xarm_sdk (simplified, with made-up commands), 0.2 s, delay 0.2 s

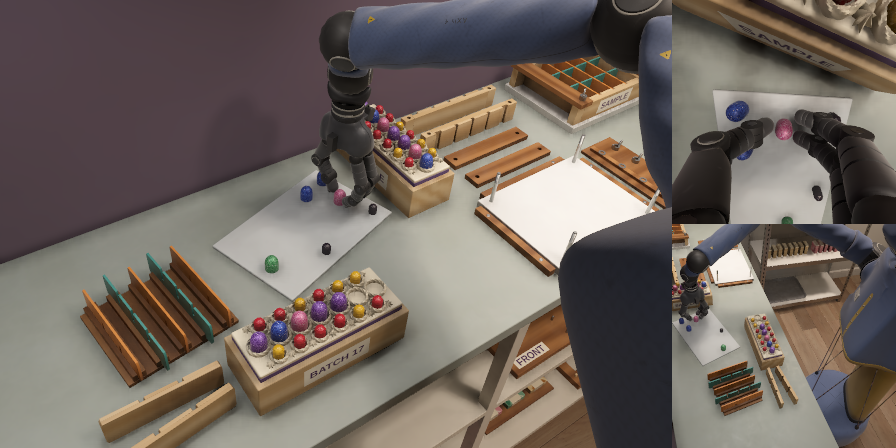R 914 11 38, 0 0 -100, -76 -65 0, 25, tips 0 -25 176, 15 23 178, -15 23 178. Camera -24 235 866, 70 -16 -69, -18 -98 4
arm.set_servo_cartesian([913.7, 10.7, 37.6, 179.9, 0.1, -49.5])
arm.set_gripper_position(142)
arm.move_thumb(0.0, -24.8, 176.5)
arm.move_index(15.2, 23.0, 177.6)
arm.move_middle(-15.2, 23.3, 177.8)

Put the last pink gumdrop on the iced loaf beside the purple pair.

arm.set_servo_cartesian([912.6, 10.4, 38.2, 179.9, 0.1, -49.5])
arm.set_gripper_position(96)
arm.move_thumb(0.0, -22.1, 176.7)
arm.move_index(15.2, 14.8, 177.9)
arm.move_middle(-15.2, 21.1, 178.1)
